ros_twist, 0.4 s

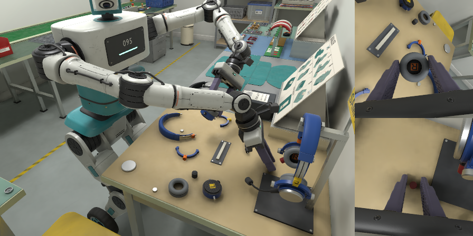R 717 9 19, 51 14 -85, 27 -96 0, 28. L 470 67 126, -8 -75 -66, -54 -52 66, 61. Base. Camera 746 -636 592, -43 71 -56, 86 52 -1

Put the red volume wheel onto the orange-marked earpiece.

right_twist: {linear: {x: 0.000, y: 0.000, z: 0.000}, angular: {x: 0.00, y: 0.00, z: 0.00}}
right_gripper: {position: 0.000}
left_twist: {linear: {x: 0.000, y: 0.000, z: 0.000}, angular: {x: 0.00, y: 0.00, z: 0.00}}
left_gripper: {position: 0.044}
cmd_vel: {linear: {x: 0.000, y: 0.000}, angular: {z: 0.000}}
